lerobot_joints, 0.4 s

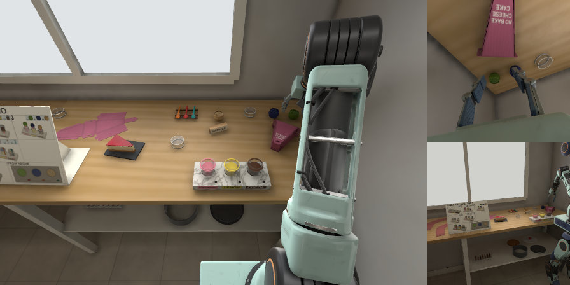R joints 9 45 -17 78 24 38 -23, 691 -218 993, 37 -8 -93, 21 98 0, 72. Torso joints 399. Base. Camera -1 135 1534, 67 0 -74, 0 -100 0
{"j1.pos": 9.1, "j2.pos": 45.3, "j3.pos": -16.7, "j4.pos": 77.5, "j5.pos": 23.8, "j6.pos": 38.2, "j7.pos": -22.8, "grip.pos": 52, "t1.pos": 399.4, "forward.pos": 0.0, "left.pos": 0.0, "turn_left.pos": 0.0}

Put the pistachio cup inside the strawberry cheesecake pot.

{"j1.pos": 12.1, "j2.pos": 60.4, "j3.pos": -19.0, "j4.pos": 53.6, "j5.pos": 24.1, "j6.pos": 45.3, "j7.pos": -14.4, "grip.pos": 52, "t1.pos": 399.5, "forward.pos": 0.0, "left.pos": 0.0, "turn_left.pos": 0.0}
